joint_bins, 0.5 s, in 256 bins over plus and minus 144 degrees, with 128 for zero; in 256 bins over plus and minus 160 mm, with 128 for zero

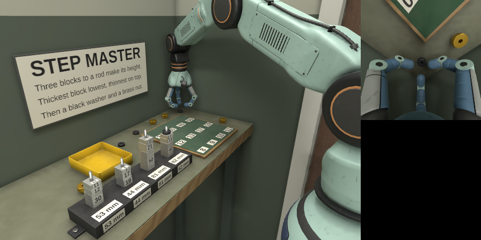R joints 27 53 55 2 65 -43, 573 -306 16, -1 -3 -100, 96 26 -2, 32, tips 0 -24 132, 21 12 132, -21 12 132. Torso joints 271. Base. Camera 12 482 354, 54 -75 -38, -82 -58 -1

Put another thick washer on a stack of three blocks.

128 129 128 128 128 128 59 128 128 128 128 128 128 128 128 128 128 128 128 128
